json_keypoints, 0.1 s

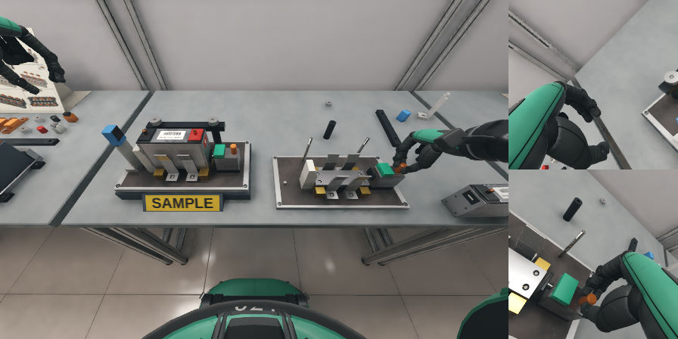R 411 -380 102, 1 -3 -100, 100 -1 1, 7, tips 16 34 124, 24 55 125, 7 57 125, -10 43 56, -22 42 51. L 494 437 274, 0 0 -100, -98 17 0, 36, tips 15 -21 124, 24 -72 125, 7 -72 126, -10 -40 66, -22 -39 59. Base. Head 0 45. Camera 135 0 437, 62 0 -79, 0 -100 0
{"right": {"points": [409.5, -376.9, 222.3, 397.0, -380.3, 102.3, 424.2, -380.5, 102.5], "thumb": [15.7, 33.8, 123.9], "index": [23.8, 55.1, 124.9], "middle": [6.8, 56.8, 125.2], "ring": [-10.2, 42.8, 55.8], "little": [-22.0, 42.1, 50.5]}, "left": {"points": [494.5, 436.4, 394.3, 466.2, 441.7, 274.4, 521.7, 431.9, 274.2], "thumb": [15.4, -21.0, 124.0], "index": [23.9, -72.2, 125.2], "middle": [6.7, -72.4, 125.5], "ring": [-9.8, -40.1, 66.0], "little": [-21.5, -39.4, 59.2]}, "base": [0.0, 0.0, 0.000], "head": [0.001, 0.780]}

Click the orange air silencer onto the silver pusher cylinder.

{"right": {"points": [409.5, -376.9, 222.5, 400.8, -380.4, 102.5, 420.8, -380.5, 102.7], "thumb": [16.3, 49.2, 118.5], "index": [22.3, 48.5, 122.4], "middle": [6.0, 48.0, 121.3], "ring": [-10.2, 42.7, 55.9], "little": [-21.7, 42.1, 50.5]}, "left": {"points": [494.4, 436.5, 394.1, 466.0, 441.8, 274.2, 521.8, 432.0, 274.0], "thumb": [15.5, -20.6, 124.1], "index": [23.9, -71.7, 125.2], "middle": [6.6, -72.9, 125.5], "ring": [-9.8, -40.2, 65.8], "little": [-20.9, -39.4, 58.6]}, "base": [0.0, 0.1, 0.000]}
